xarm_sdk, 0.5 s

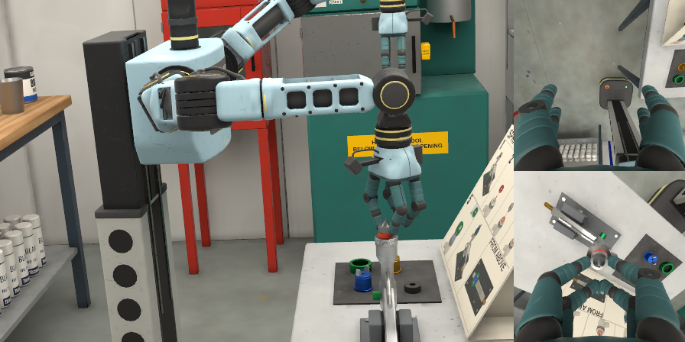R 509 -459 205, -1 0 -100, -61 79 1, 19, tips 18 -18 130, 19 17 131, -19 6 127, -19 -6 128. L 496 223 344, 0 0 -100, 0 -100 0, 112, tips 19 66 131, 19 -66 131, -19 -66 131, -19 66 131. Base. Camera 552 -1809 693, -19 94 -28, 98 17 -7
right.set_servo_cartesian([508.6, -459.3, 204.9, 179.6, -0.3, -142.4])
right.set_gripper_position(145)
right.move_thumb(17.9, -17.8, 130.5)
right.move_index(18.6, 17.5, 131.3)
right.move_middle(-18.6, 6.5, 127.3)
right.move_ring(-18.6, -5.5, 127.5)
left.set_servo_cartesian([496.1, 223.4, 343.6, 180.0, 0.1, 0.0])
left.set_gripper_position(850)
left.move_thumb(18.6, 66.1, 131.0)
left.move_index(18.6, -66.1, 131.0)
left.move_middle(-18.6, -66.1, 131.0)
left.move_ring(-18.6, 66.1, 131.0)
base.move(0.0, 0.0, 0.0)

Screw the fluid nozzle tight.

right.set_servo_cartesian([507.3, -483.7, 204.7, 179.9, -0.2, -220.9])
right.set_gripper_position(30)
right.move_thumb(18.3, -6.4, 126.5)
right.move_index(18.6, -2.4, 123.1)
right.move_middle(-18.6, 0.2, 124.1)
right.move_ring(-18.6, 0.1, 124.4)
left.set_servo_cartesian([495.9, 222.7, 343.9, 180.0, 0.0, 0.0])
